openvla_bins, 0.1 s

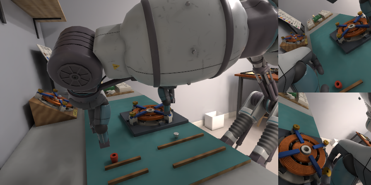R 119 76 631, 14 95 29, 26 -32 91, 9, tips 24 37 133, 27 77 135, 9 56 79. L -99 131 428, 9 97 24, 34 20 -92, 17, tips 24 -32 133, 26 -85 135, 9 -54 93. Base. Camera 313, -9 -97 -25

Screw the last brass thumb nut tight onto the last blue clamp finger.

128 128 128 128 128 128 0 128 128 128 128 128 128 128 128 128 128 128 128 128 128 128 36 128 128 128 128 128 128 128 128 128 128 128 128
